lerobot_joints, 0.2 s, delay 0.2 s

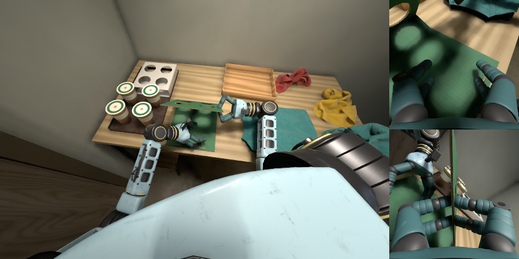R joints -7 4 33 104 96 -94 -36, 420 -239 942, 47 88 -4, 62 -29 73, 0, tips 19 -8 106, 19 6 102, -19 6 103, -19 -7 103. L joints 7 -5 -34 95 40 -72 36, 382 -144 829, 5 -77 -64, -100 -6 0, 79, tips 19 48 131, 19 -48 131, -19 -48 131, -19 48 131. Torso joints 705. Base. Camera 110 -25 1388, 46 -18 -87, -37 -93 0
{"right_j1.pos": -6.7, "right_j2.pos": 4.1, "right_j3.pos": 33.4, "right_j4.pos": 104.4, "right_j5.pos": 95.6, "right_j6.pos": -94.2, "right_j7.pos": -36.2, "right_grip.pos": 0, "right_thumb_x.pos": 18.6, "right_thumb_y.pos": -7.6, "right_thumb_z.pos": 106.3, "right_index_x.pos": 18.6, "right_index_y.pos": 5.5, "right_index_z.pos": 102.5, "right_middle_x.pos": -18.6, "right_middle_y.pos": 5.6, "right_middle_z.pos": 103.2, "right_ring_x.pos": -18.6, "right_ring_y.pos": -7.2, "right_ring_z.pos": 103.1, "left_j1.pos": 6.7, "left_j2.pos": -4.8, "left_j3.pos": -34.4, "left_j4.pos": 95.2, "left_j5.pos": 39.6, "left_j6.pos": -71.8, "left_j7.pos": 36.2, "left_grip.pos": 71, "left_thumb_x.pos": 18.6, "left_thumb_y.pos": 47.9, "left_thumb_z.pos": 131.3, "left_index_x.pos": 18.6, "left_index_y.pos": -47.8, "left_index_z.pos": 131.4, "left_middle_x.pos": -18.6, "left_middle_y.pos": -47.9, "left_middle_z.pos": 131.2, "left_ring_x.pos": -18.6, "left_ring_y.pos": 47.9, "left_ring_z.pos": 130.9, "t1.pos": 705.0, "forward.pos": 0.0, "left.pos": 0.0, "turn_left.pos": 0.0}

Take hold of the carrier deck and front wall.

{"right_j1.pos": -9.3, "right_j2.pos": 2.7, "right_j3.pos": 33.9, "right_j4.pos": 110.8, "right_j5.pos": 96.0, "right_j6.pos": -94.0, "right_j7.pos": -33.5, "right_grip.pos": 0, "right_thumb_x.pos": 18.6, "right_thumb_y.pos": -2.9, "right_thumb_z.pos": 102.8, "right_index_x.pos": 18.6, "right_index_y.pos": -3.1, "right_index_z.pos": 94.9, "right_middle_x.pos": -18.6, "right_middle_y.pos": -4.3, "right_middle_z.pos": 94.5, "right_ring_x.pos": -18.6, "right_ring_y.pos": 4.3, "right_ring_z.pos": 93.5, "left_j1.pos": 6.6, "left_j2.pos": -4.7, "left_j3.pos": -34.6, "left_j4.pos": 94.0, "left_j5.pos": 39.5, "left_j6.pos": -71.0, "left_j7.pos": 35.2, "left_grip.pos": 72, "left_thumb_x.pos": 18.6, "left_thumb_y.pos": 48.0, "left_thumb_z.pos": 131.3, "left_index_x.pos": 18.6, "left_index_y.pos": -48.2, "left_index_z.pos": 131.5, "left_middle_x.pos": -18.6, "left_middle_y.pos": -41.9, "left_middle_z.pos": 131.9, "left_ring_x.pos": -18.6, "left_ring_y.pos": 44.6, "left_ring_z.pos": 131.8, "t1.pos": 704.1, "forward.pos": 0.0, "left.pos": 0.0, "turn_left.pos": 0.0}
